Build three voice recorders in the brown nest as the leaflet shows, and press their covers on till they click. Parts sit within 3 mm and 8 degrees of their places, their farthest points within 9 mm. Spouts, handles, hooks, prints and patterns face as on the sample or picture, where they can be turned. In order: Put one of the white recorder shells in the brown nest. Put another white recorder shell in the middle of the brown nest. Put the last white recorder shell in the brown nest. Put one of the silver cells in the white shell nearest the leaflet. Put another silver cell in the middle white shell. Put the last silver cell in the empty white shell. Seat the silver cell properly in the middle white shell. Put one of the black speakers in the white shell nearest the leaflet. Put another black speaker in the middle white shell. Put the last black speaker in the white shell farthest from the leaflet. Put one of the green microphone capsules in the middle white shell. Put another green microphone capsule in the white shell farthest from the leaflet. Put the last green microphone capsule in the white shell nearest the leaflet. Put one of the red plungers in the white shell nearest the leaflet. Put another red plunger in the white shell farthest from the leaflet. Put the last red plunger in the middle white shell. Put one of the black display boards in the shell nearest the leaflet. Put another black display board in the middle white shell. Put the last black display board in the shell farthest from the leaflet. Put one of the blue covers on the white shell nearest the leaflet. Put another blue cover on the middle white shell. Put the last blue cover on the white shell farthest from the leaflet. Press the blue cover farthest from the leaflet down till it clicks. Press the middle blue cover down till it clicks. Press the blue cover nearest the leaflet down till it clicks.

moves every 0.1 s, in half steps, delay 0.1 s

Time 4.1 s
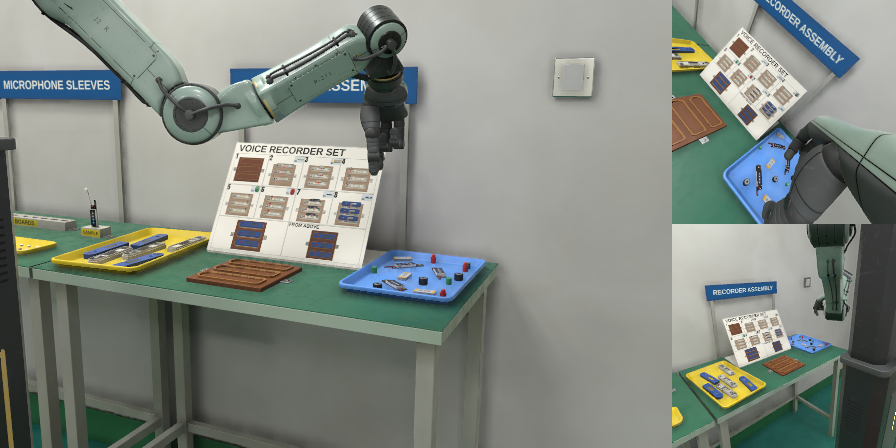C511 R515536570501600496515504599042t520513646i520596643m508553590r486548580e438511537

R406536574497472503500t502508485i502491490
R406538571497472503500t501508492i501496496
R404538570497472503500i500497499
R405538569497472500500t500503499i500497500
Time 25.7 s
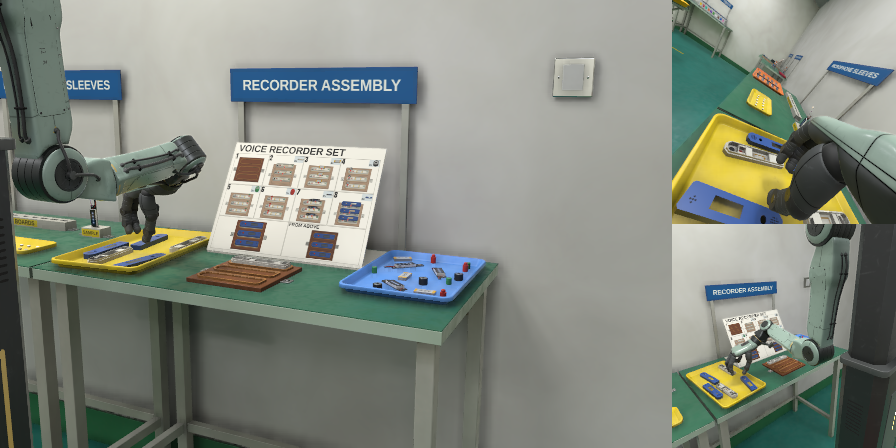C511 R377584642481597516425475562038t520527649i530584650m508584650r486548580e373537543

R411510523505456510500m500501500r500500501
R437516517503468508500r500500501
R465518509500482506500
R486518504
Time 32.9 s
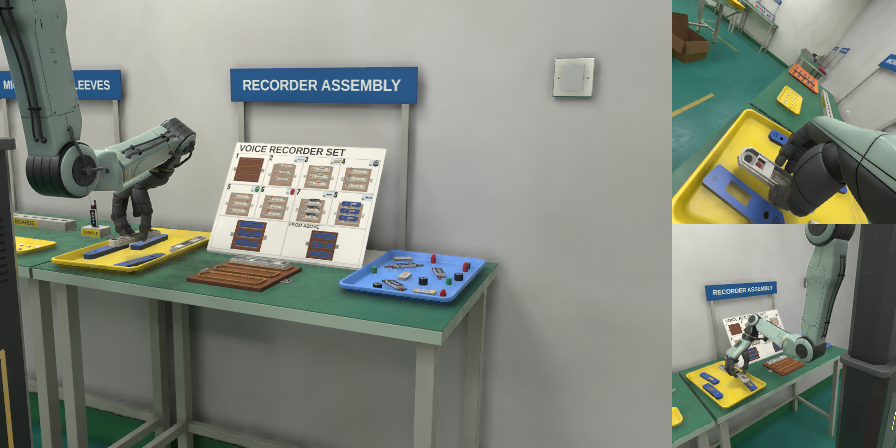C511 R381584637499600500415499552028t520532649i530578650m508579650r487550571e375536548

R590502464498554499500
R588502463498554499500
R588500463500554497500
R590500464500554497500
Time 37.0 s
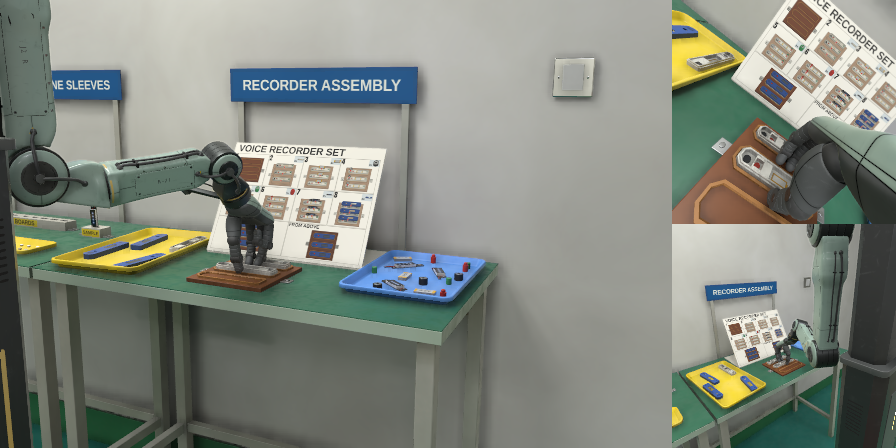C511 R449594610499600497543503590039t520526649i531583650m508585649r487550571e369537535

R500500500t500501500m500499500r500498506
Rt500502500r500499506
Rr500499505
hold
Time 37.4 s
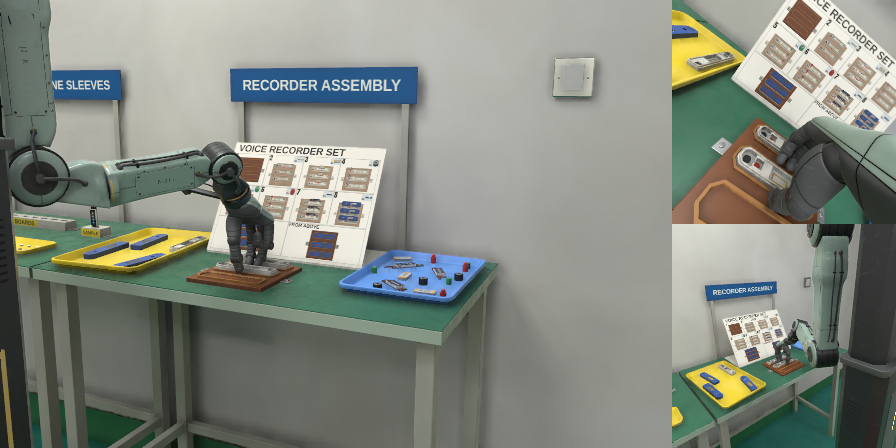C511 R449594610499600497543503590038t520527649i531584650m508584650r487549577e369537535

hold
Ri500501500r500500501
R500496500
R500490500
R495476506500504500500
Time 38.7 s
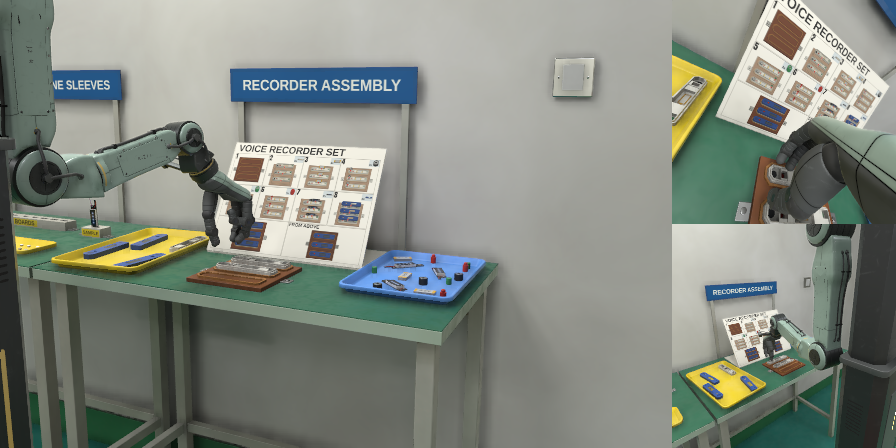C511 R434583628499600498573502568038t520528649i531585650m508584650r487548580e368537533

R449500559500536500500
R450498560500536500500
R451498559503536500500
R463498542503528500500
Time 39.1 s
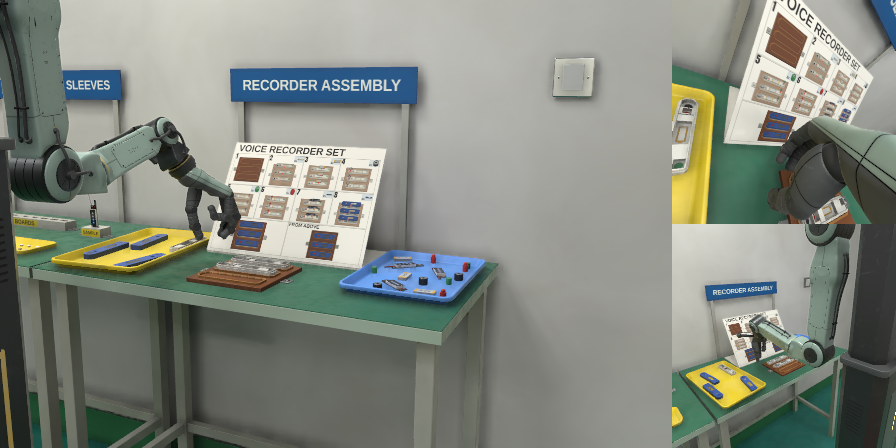C511 R423583641500600499589500545038t520528649i531585650m508584650r487548580e371537541

R480500523500514500500
R492500509499506502500
hold
hold
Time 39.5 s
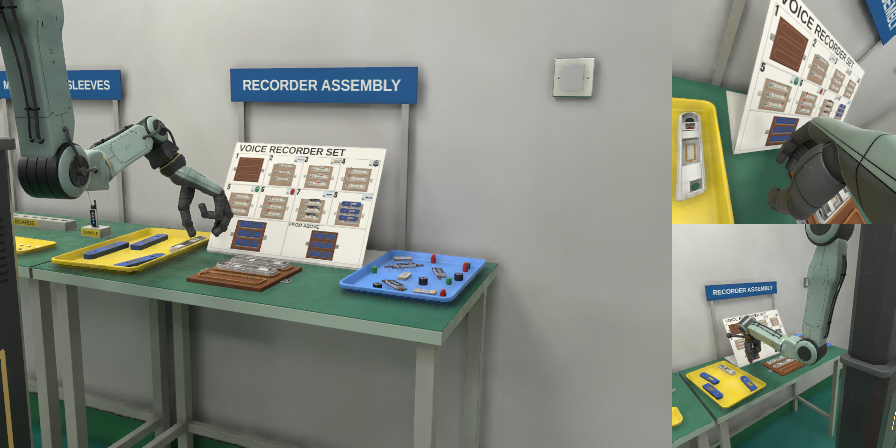C511 R419583645500600500594500535038t520528649i531585650m508584650r487548580e372536548

hold
hold
R500498500e500512500
Re500524503
R500500500e500526503
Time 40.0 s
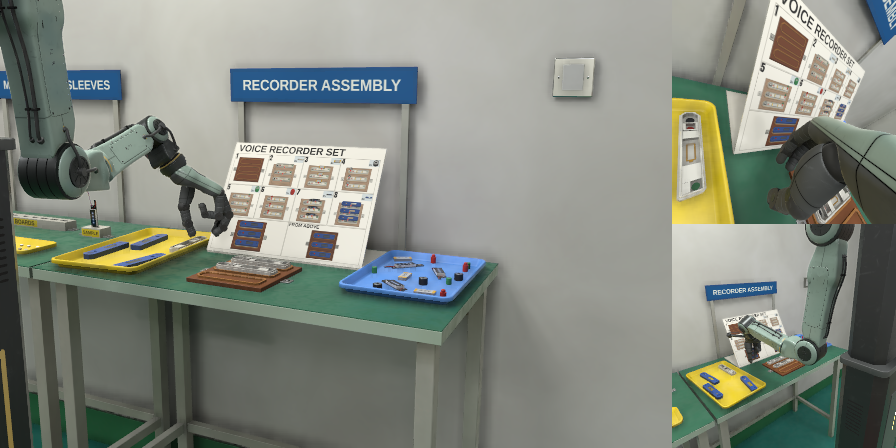C511 R419583645500600500594500535038t520528649i531585650m508584650r487548580e372537548

Re500522503
R500500500
hold
hold
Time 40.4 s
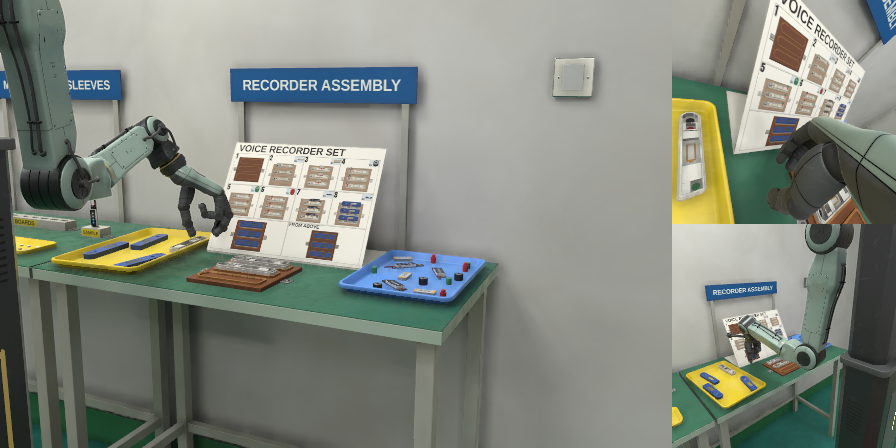C511 R419583646500600500594500535038t520528649i531585650m508584650r487548580e373542548

hold
R498502506501502498500t500501500i500499500
R492502515502506494500t500504500i500498500m500499500r500500499
R486502531505514483500t500501500i500499500r500500501
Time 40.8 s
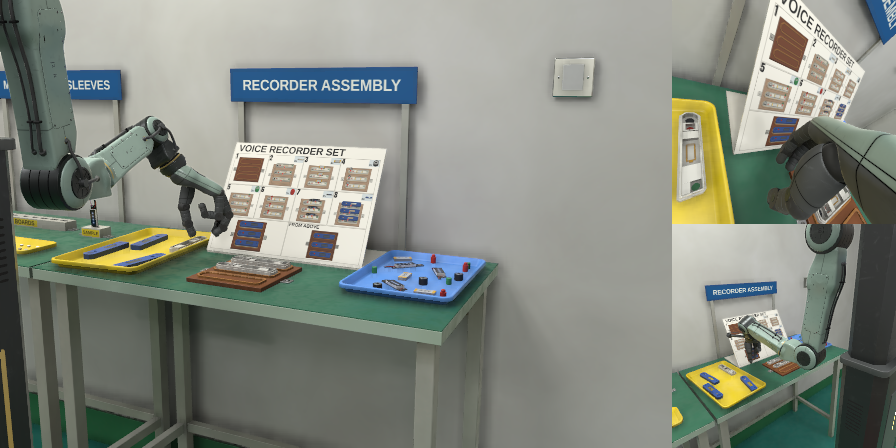C511 R419583646500600500594500535037t520528649i531584650m508584650r487548580e373542549

R480502544508522473500r500500501
R475504553509524468500r500500501
R474506557506524468500
R474504560505522470500
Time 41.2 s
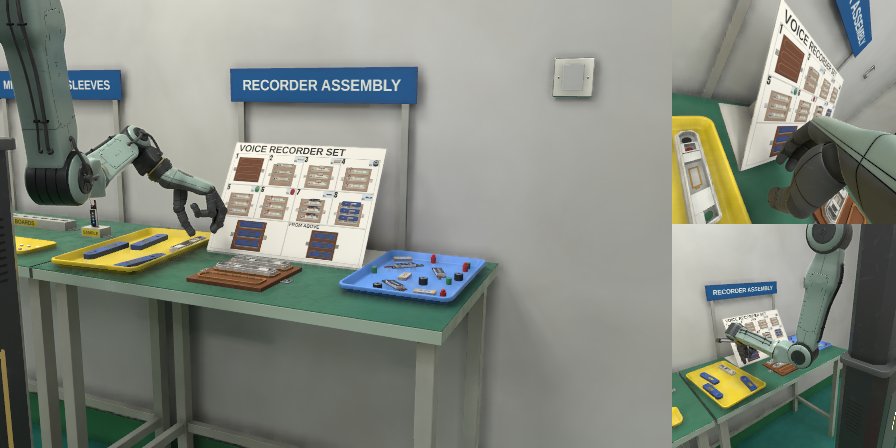C511 R416583653516599503596484523035t520529649i531583650m508583650r487548580e371540556

R476502561504518477500
R476502561502512483500
R476504561501510487500
R480508557501508490500
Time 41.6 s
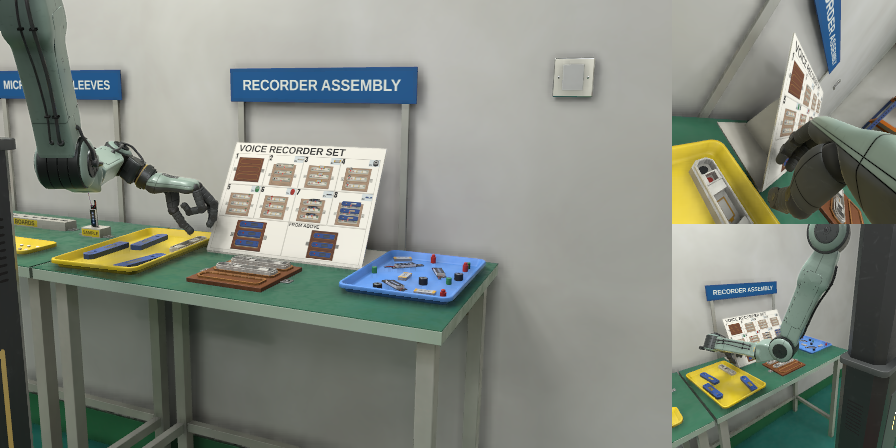C511 R411584668538593503592462506035t520529649i531583650m508583650r487548580e367535575

R485512545501506493500
R492518525500504497500
R496516507
hold
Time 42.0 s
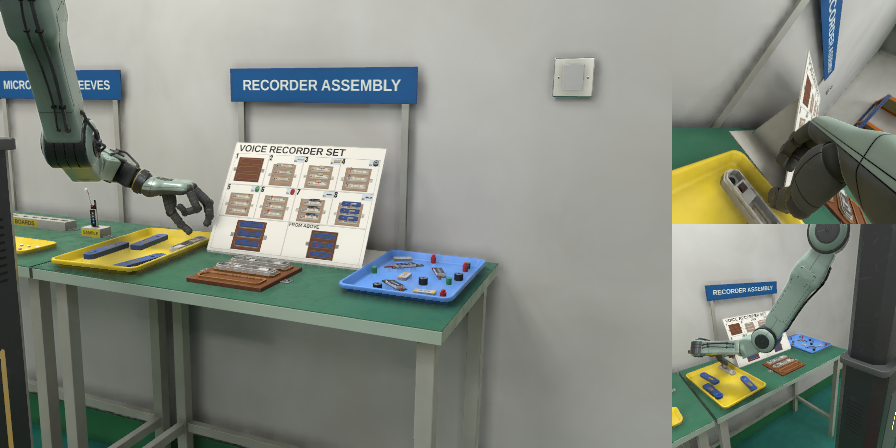C511 R407587678544590500590456501035t520529649i531583650m508583650r487548580e364527590

R500502500
R500502500
hold
hold
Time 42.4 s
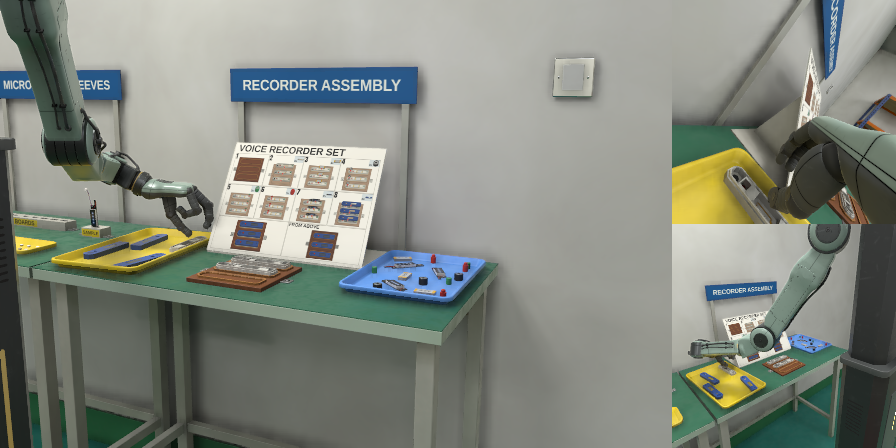C511 R407588678543590501590457501035t520529649i531583650m508583650r487548580e364526591

hold
R500504500
R502508501
R502514501
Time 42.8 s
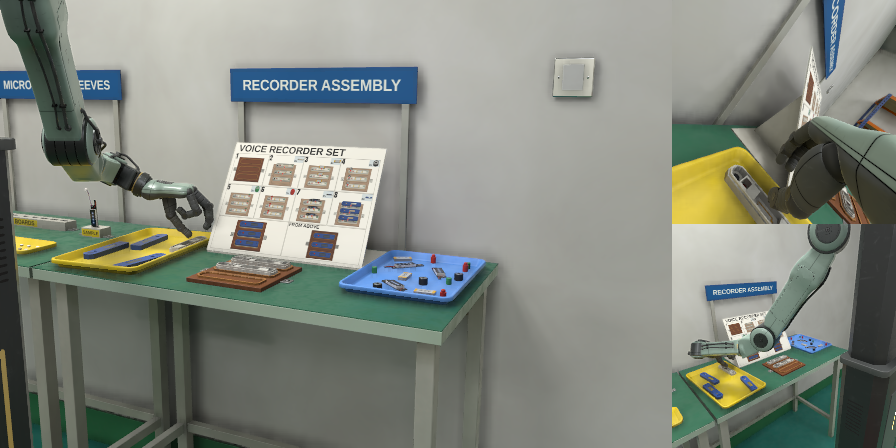C511 R407588678543590501590457501035t520529649i531583650m508583650r487548580e364526591

R502518501
R500516500
R500510500m500501500
R496506502
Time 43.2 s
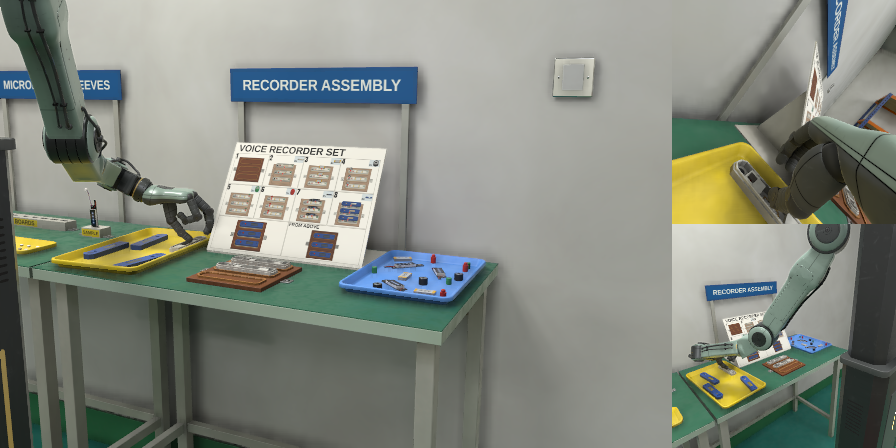C511 R407592678543590500590457501035t520529649i531583650m508583649r487548580e364525592

R490502502
R482500505
R476500509
R479500508
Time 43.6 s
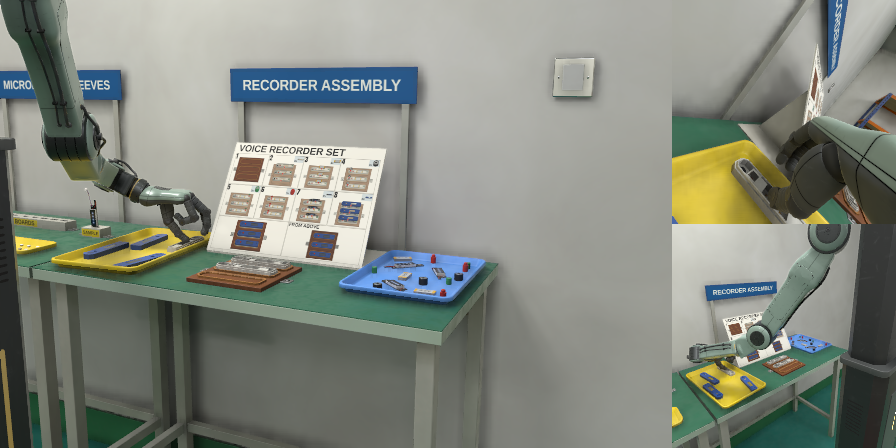C511 R404592679543590501590457501035t520529649i531583650m508584650r487548580e362524594

R486498504
R494494500500500500500
R498488499
R500484500
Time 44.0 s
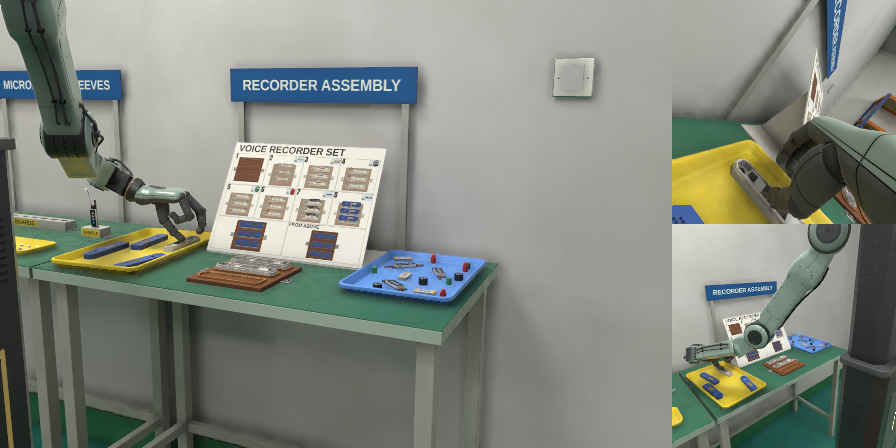C511 R402591680544590501590456501035t520529649i531583650m508584650r487548580e361523595

R500484500502502501500
R499488502501508508500
R496494502500514518500
R495496503502524531500
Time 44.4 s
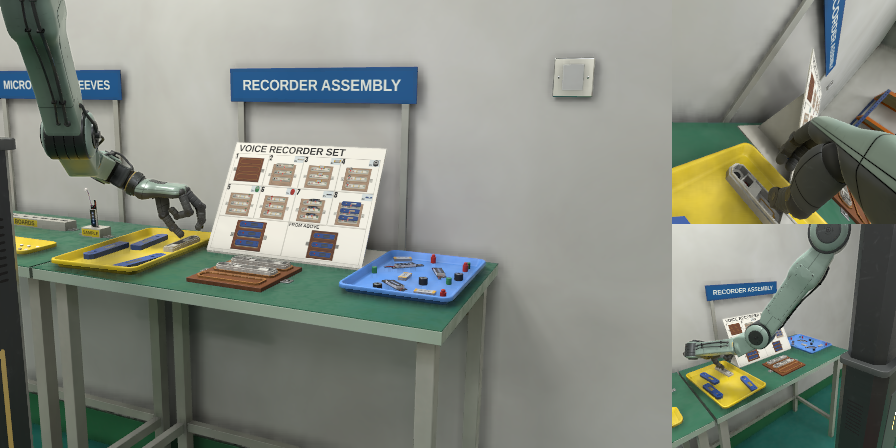C511 R401589680539592499592461497035t520529649i531583650m508584650r487548580e361523595

R493498499504532544500
R493498499507534546500
R494502498508530539500
R496508499505520525500
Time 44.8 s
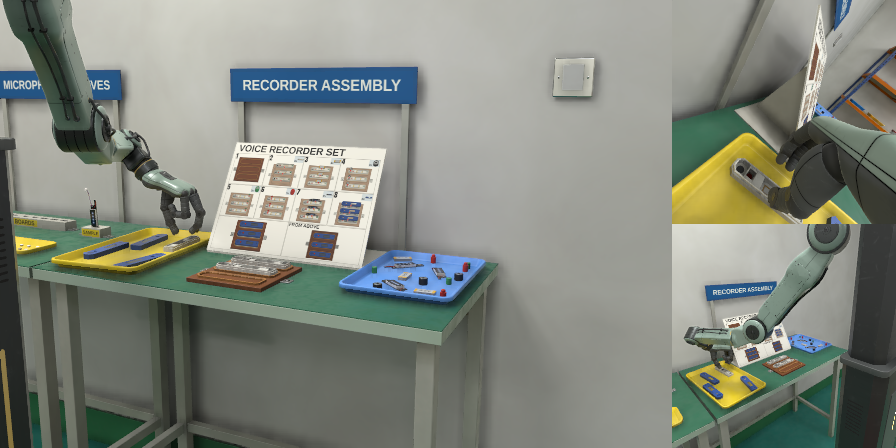C511 R398589680509600498596491474035t520529649i531583650m508584650r487548580e366520600

R497512500502510513500
R500510500
hold
R500500500500500500500
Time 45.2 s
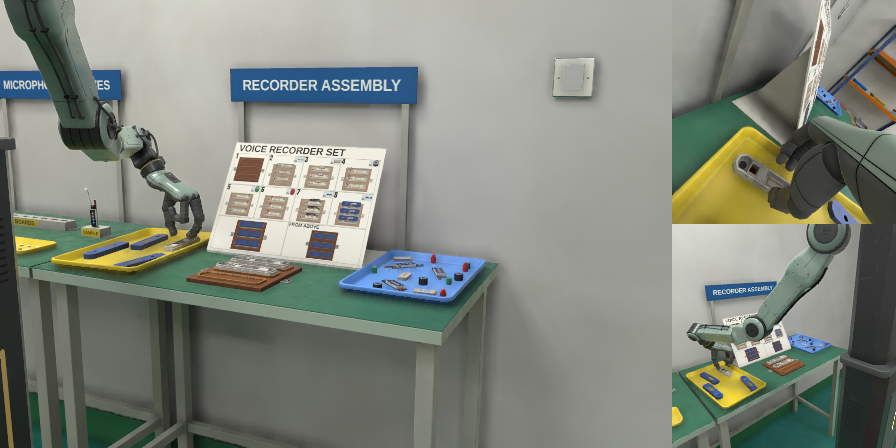C511 R398591680500600500594500467035t520529649i531583650m508584650r487548580e368519601

hold
hold
R500506500500498500500t500498500i500502500m500502500
R500514500500496500500
R500524500
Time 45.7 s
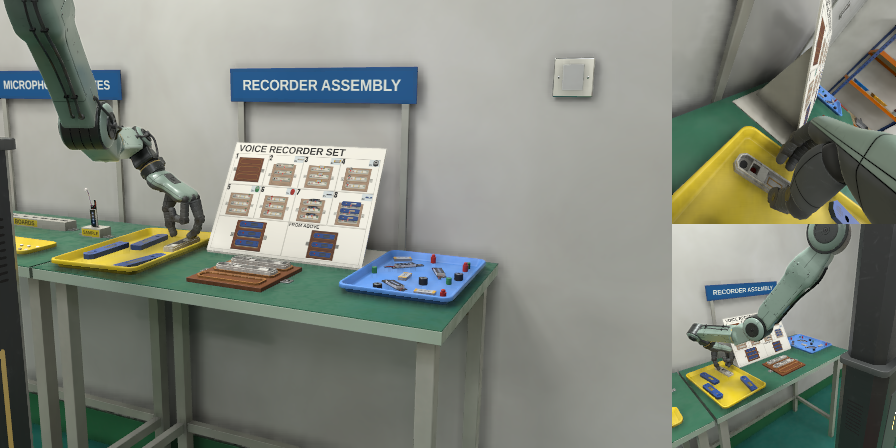C511 R398592680500600500595500468037t520528649i531584650m508585650r487548580e368519601

R500528500500498500500
R500522500
R500512500
hold
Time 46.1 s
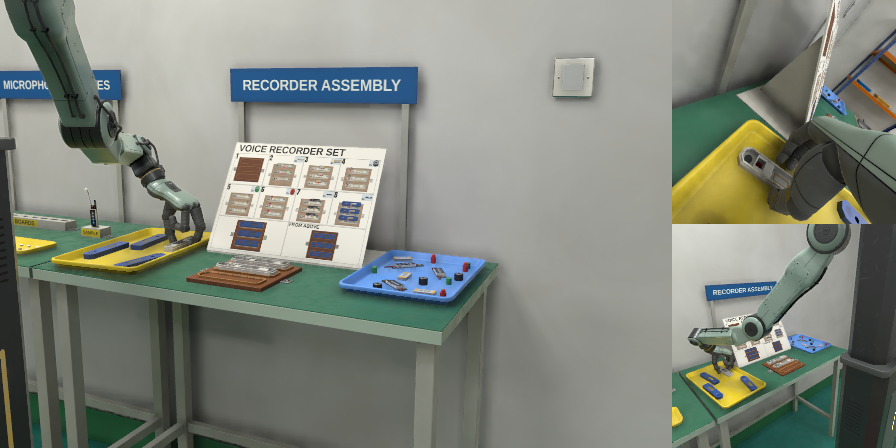C511 R398597680500600500595500469039t519527649i531585650m508586650r487548580e368518602

hold
hold
Rt500504500i500496500m500497500
Rt500505500i500495500m500495500
hold
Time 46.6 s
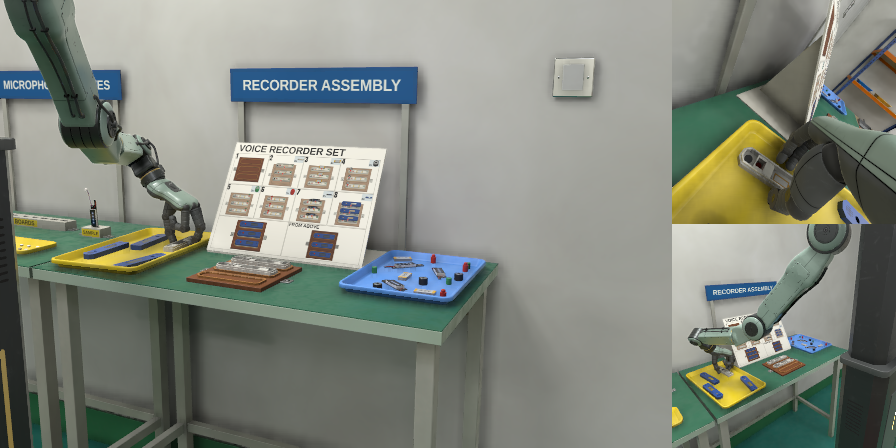C511 R398597680500600500595500469037t519528649i531584650m508584650r487548580e368518602

Rt500505500i500495500m500495500
Rt500505500i500495500m500495500
Rt500501500i500495500
Rt501502500i500499500m500499500r500500499
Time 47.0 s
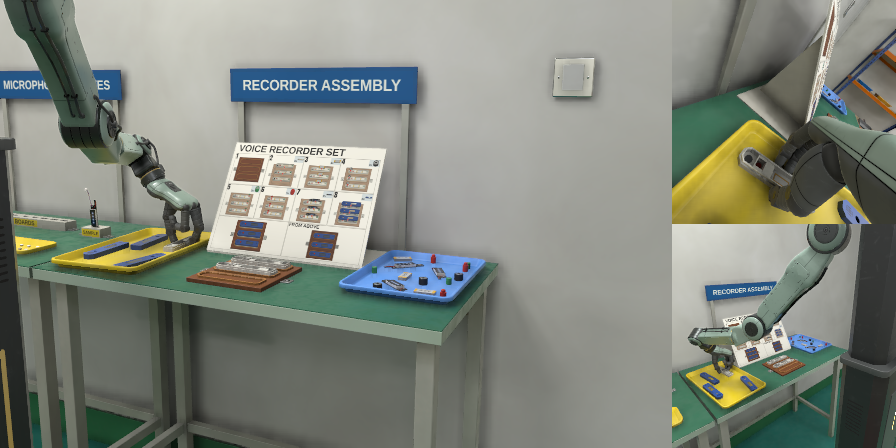C511 R397597680500600501595500469029t519531649i531579650m508580650r487548580e368518602

Rt501506498i500498499m500499499r500500497
Rr500500496
Rt501508498i500497499m500497499
Rr500500496
hold
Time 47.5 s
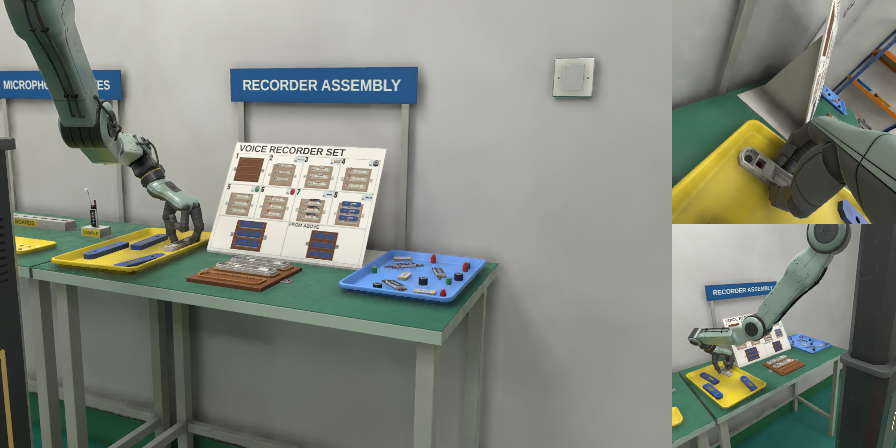C511 R398597680500600500595500469028t519531648i531579650m508579650r487548577e368518602

Rt500507499r500500497
R500500500r500501497
R500494500
R501476496499498502500
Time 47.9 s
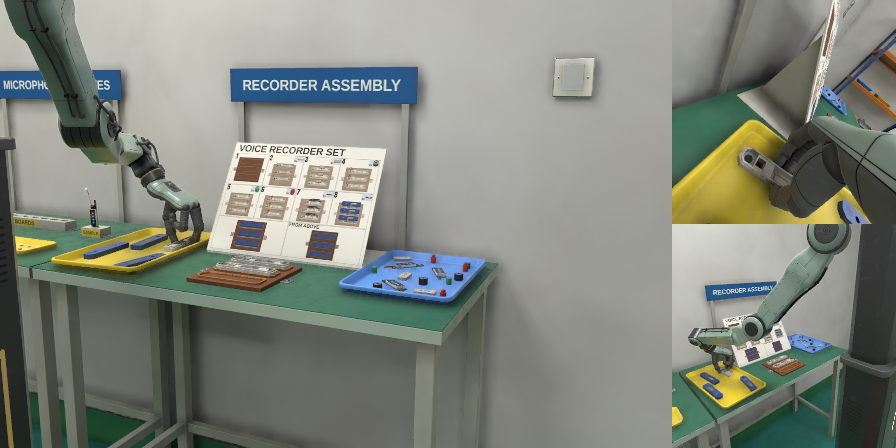C511 R397597680500600500595500469028t519532649i531579650m509579650r487549573e368518602

R505452491500494500500
R511448478500490500500
R519460463500484500500
R524470454500478500500
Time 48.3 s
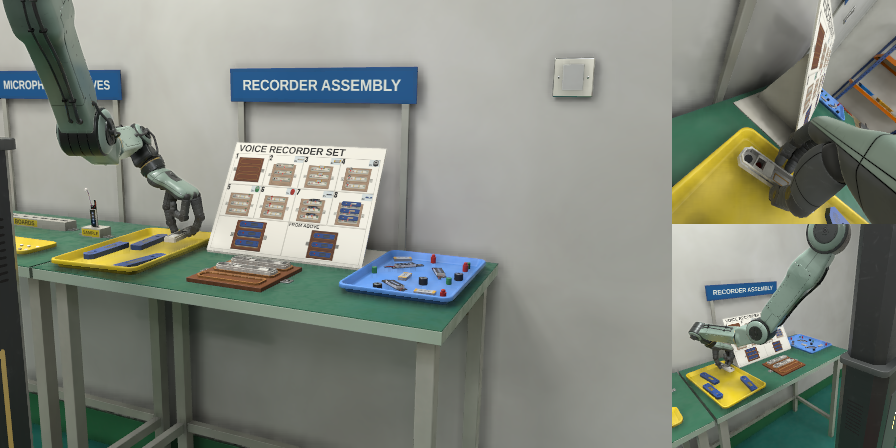C511 R399588678500600500596500474028t519532649i531579650m509579650r487549571e369523596

R529482446500472500500
R537492434500468500500
R543498423500464500500
R545500415501460498500
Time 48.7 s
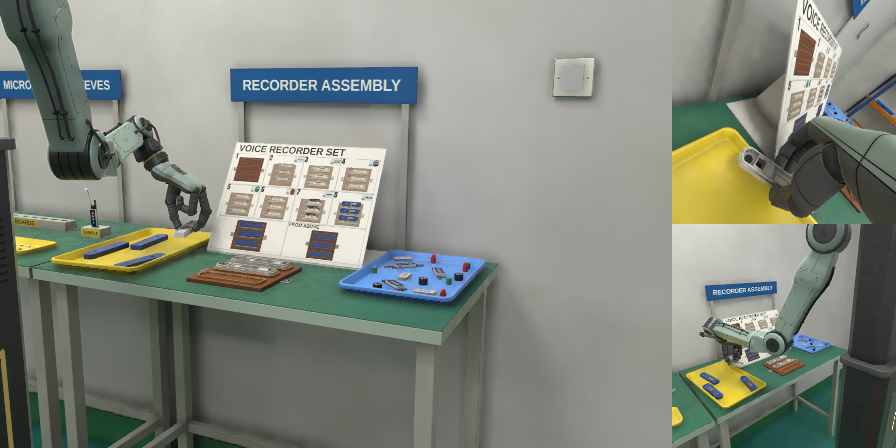C511 R405584666499600500600501494028t519532649i531579650m509579650r487549571e371534578

R546502410501456498500
R548502409501456498500
R549500410501458498500
R548500412500458500500
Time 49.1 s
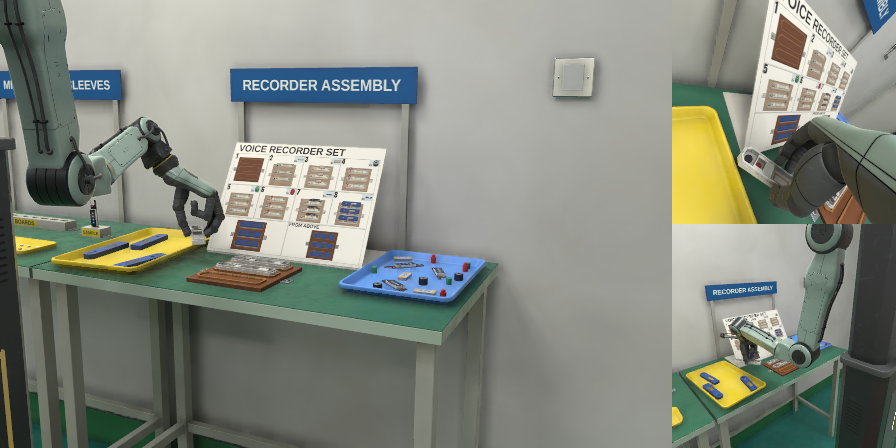C511 R415584647499600501596501527028t519532649i531579650m509579650r487549571e372541551

R547500413500458500500
R541502419501460498500
R538502427500464497500
R537500434500466497500
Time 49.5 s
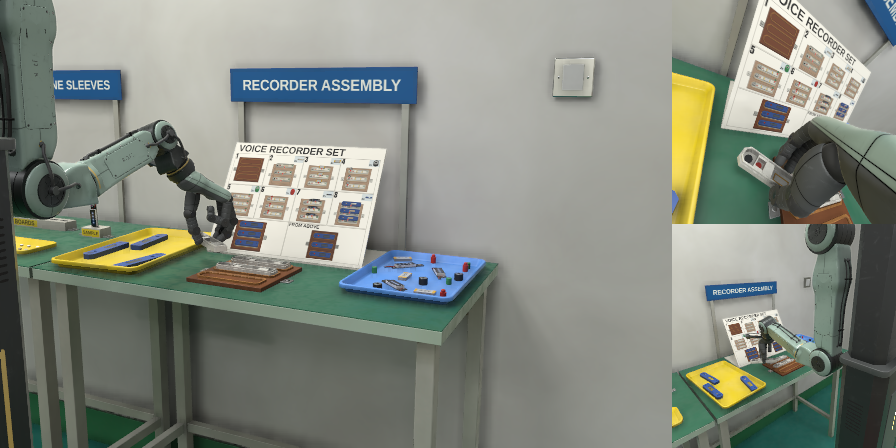C511 R426584628498600501583501556028t519532649i531579650m509579650r487549571e367542530

R536500438500468500500
R533502438500470500500
R533504438498472499500
R533506438498470499500
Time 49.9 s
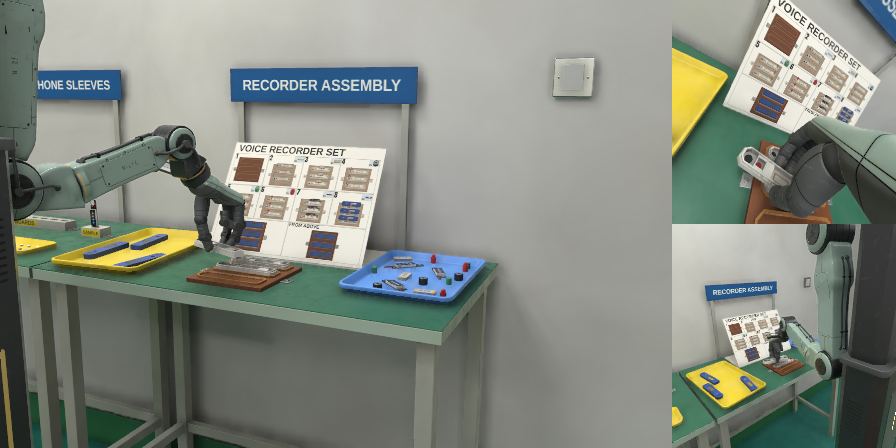C511 R433584613498600502566500575028t519532649i531579650m509579650r487549571e359541525

R533510438498470499500t502506499i499496499r500501500
R530526444498472499500
R525540453500476500500
R518534470500486500500
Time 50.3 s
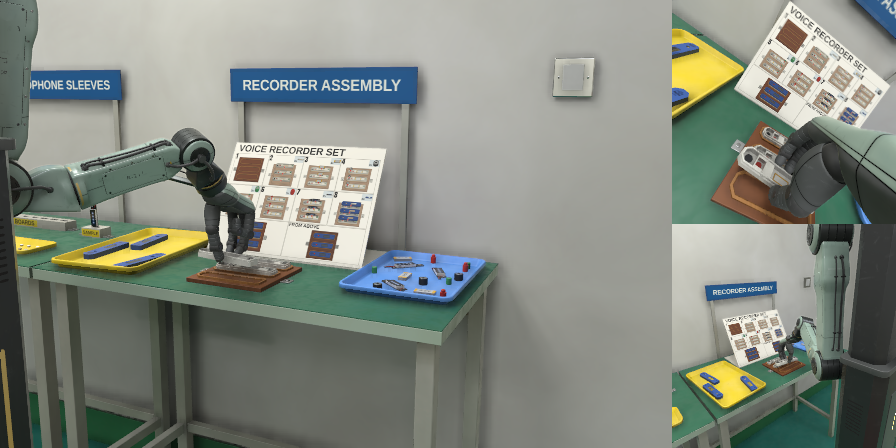C511 R440587600499600501548500588028t520531649i531579650m509579650r487550571e357541529

R508520488497494500500
R501510498
hold
hold
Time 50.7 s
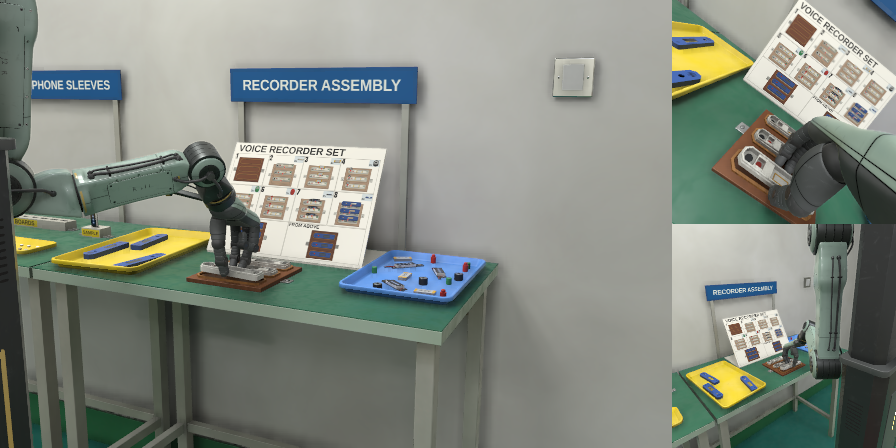C511 R443593596498600501542500591028t520531649i531579650m509579650r487550571e358542530

Rt500507499
hold
hold
R498502499497498497500
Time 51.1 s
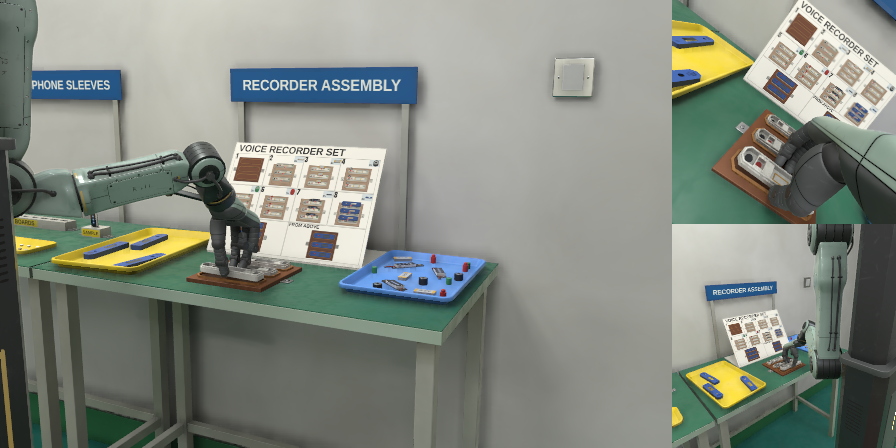C511 R443593596498600500542500591028t520531649i531578650m509579650r487550571e358542530

R497504500494496495500
R499506502495498496500
R500506500
hold
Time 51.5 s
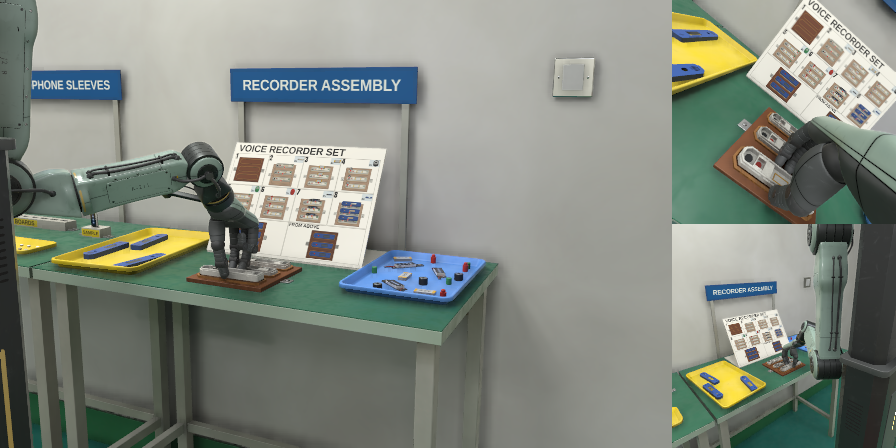C511 R443593596501600498540502591028t520531649i531578650m509579650r487550571e357542530

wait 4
Rt500503500i500498500m500498500
R502502501t499500500i500499500m500499500
Rt500499500i500501500m500501500
Rm500502500
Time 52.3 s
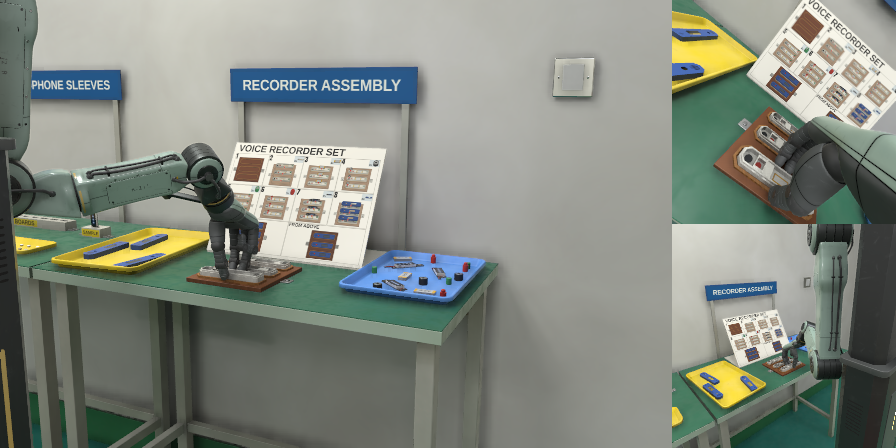C511 R443594596501600498541502591029t520530649i531578650m509578650r487550571e357542530

Rt500500499i500502500
Rt500499500i500502500m500503500
Rt500496500i500504500m500506500
Rt500497500m500506500
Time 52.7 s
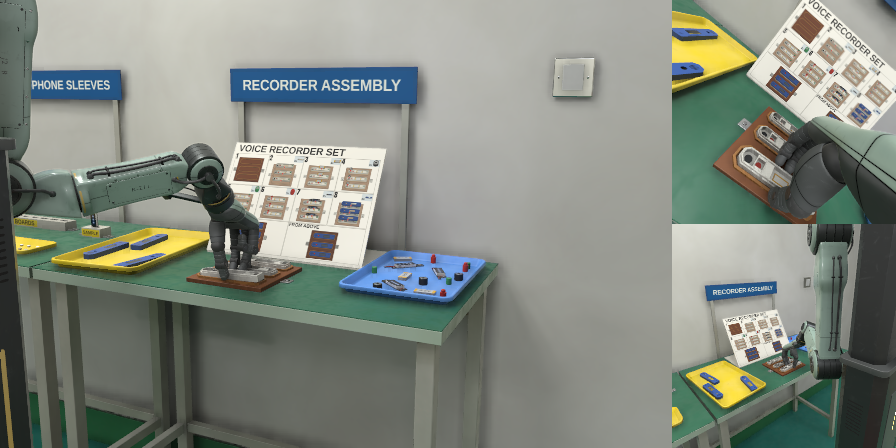C511 R443594596501600498541502591032t520529649i531580650m509580650r487550571e357542530

Ri500503500r500499502
Rt500501500m500501500r500499505
Rm500499500r500499506
Rt500501500r500499505
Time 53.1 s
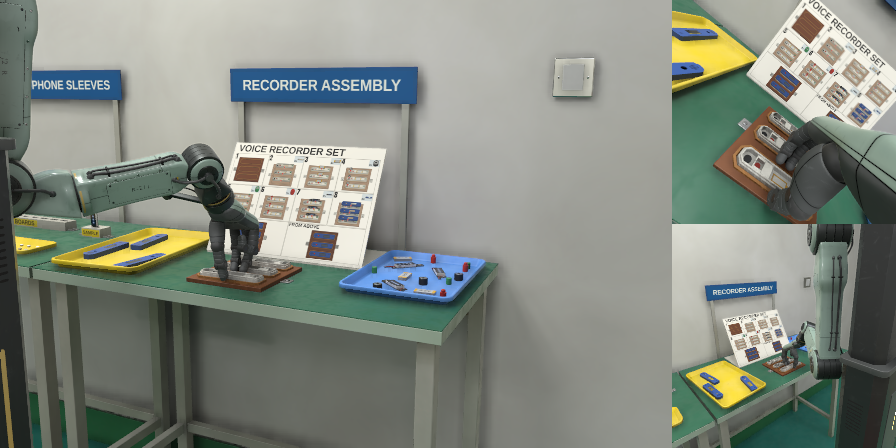C511 R443594596501600498541502591039t519527649i531584650m509585650r487549574e357542530

Rr500499503
Rr500499502
hold
Rr500500501
R500498500
R500492500
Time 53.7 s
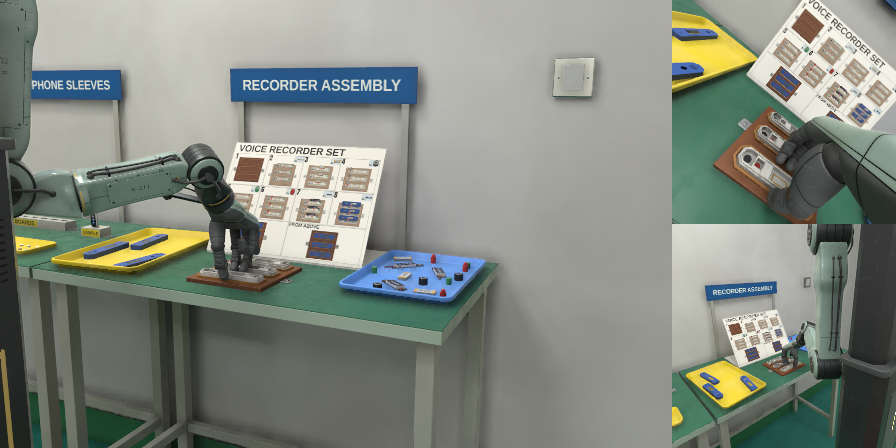C511 R443594596501600498541502591037t520528649i531584650m509584650r487548579e357542530

R500480500
R500466500
R498464499
R500474500
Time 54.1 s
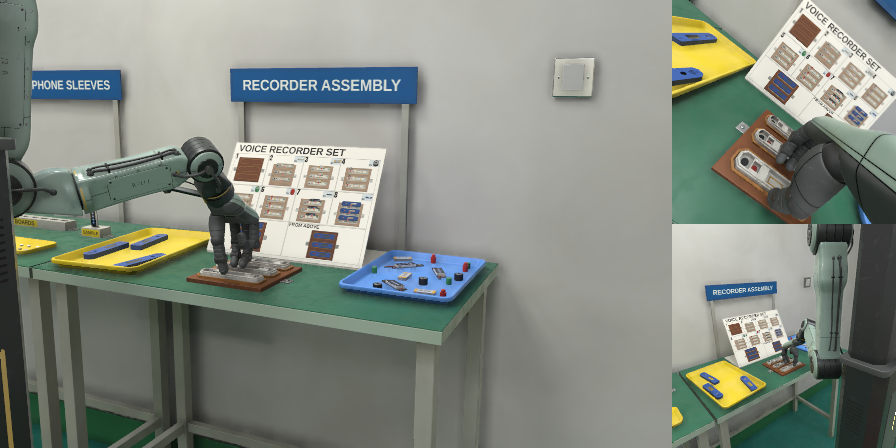C511 R443590596501600498541502591037t520528649i531584650m509584650r487548580e358542530

R500486500
hold
hold
hold
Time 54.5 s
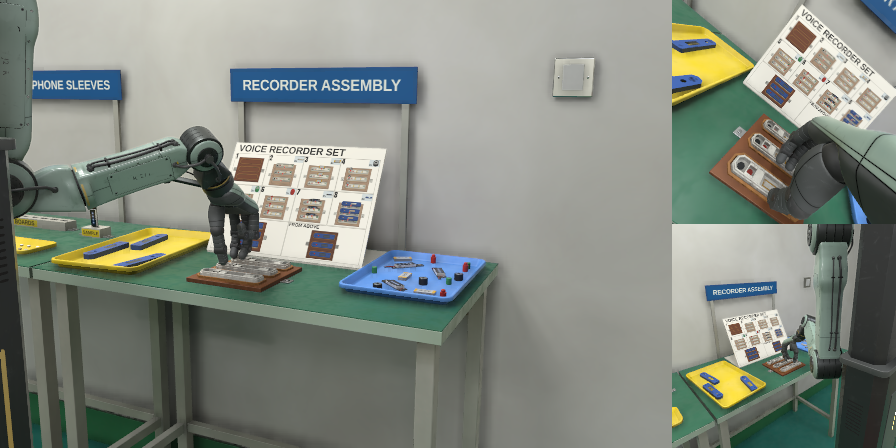C511 R443586596501600498541502591037t520528649i531584650m509584650r487548580e358542530

Rt500499500i500502500
Rt500491501i498512502m499491496
Rt500476502i496524502m498477475
Rt500470500i492534499m499470453
Rt500469497i491527497m500480450
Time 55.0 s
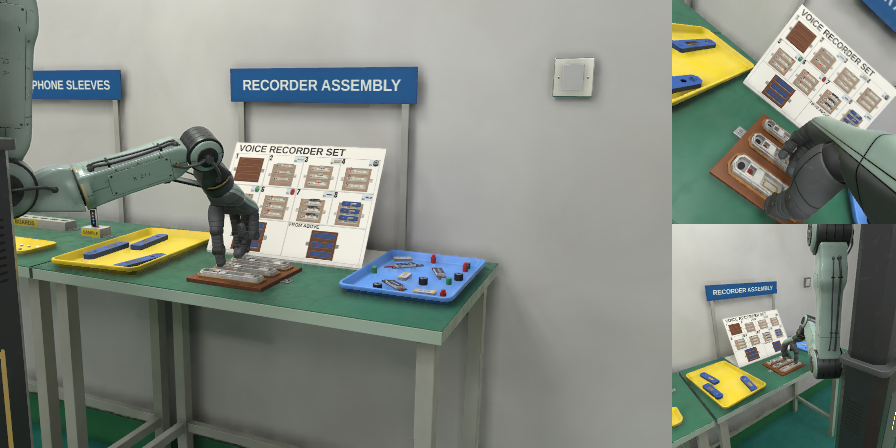C511 R443586596501600498541502591047t519518650i529597652m507573642r487548580e358542530

Ri493516496m501494471
Rm501498489
Rm501499494
Rm500499495
